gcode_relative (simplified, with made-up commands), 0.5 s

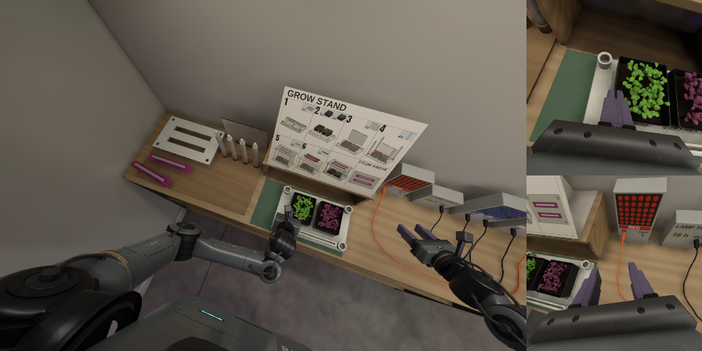R 437 -428 205, 66 24 -71, 34 -94 0, 50. L 383 -34 78, 68 1 -73, 2 -100 1, 2. Base. Head 20 69. Camera 213 19 854, 34 12 -93, 34 -94 0

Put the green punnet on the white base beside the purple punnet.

T2 G91 G1 X-0.1 Y0.1 Z-7.1 A0.2 B0.1 C-0.4 S12.5
